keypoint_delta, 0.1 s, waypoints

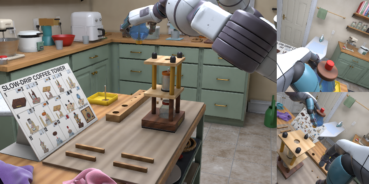R 264 156 1435, 0 100 0, -100 0 5, 37, tips 22 29 153, 34 86 155, 9 87 154. L 5 137 1313, -3 64 77, 100 0 4, 74, tips 21 -12 153, 34 -105 155, 9 -107 155. Base. Camera 559, 0 30 96, 100 0 0

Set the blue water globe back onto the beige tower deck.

R499500499506499501497499501t500500500i500500500 L558505487476500504505500496t502482499i499509500m500508499 B500500500
